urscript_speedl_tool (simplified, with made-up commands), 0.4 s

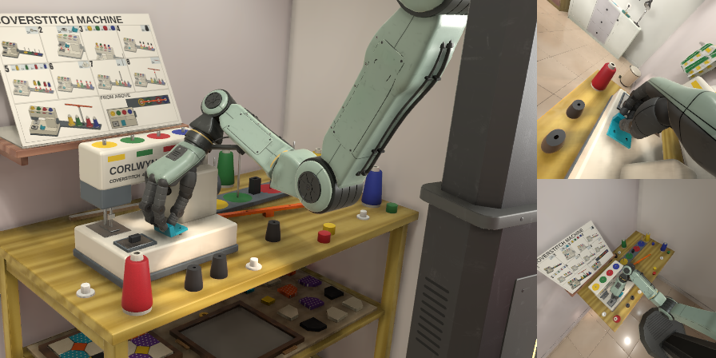R -179 503 1221, -8 100 -2, -72 -8 -69, 7, tips 20 51 147, 30 77 150, 8 78 148, -14 51 67. Base. Camera 615, 2 31 95, 100 -6 0

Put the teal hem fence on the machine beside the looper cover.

speedl(in_tool([0.001, -0.001, 0.012, 0.00, 0.00, 0.00]), a=5)
rq_move(255)
set_thumb([0.000, 0.000, 0.000])
set_index([0.000, 0.000, 0.000])
set_middle([0.000, 0.000, 0.000])
set_ring([0.000, 0.000, 0.000])
set_base([0.000, 0.000, 0.000])
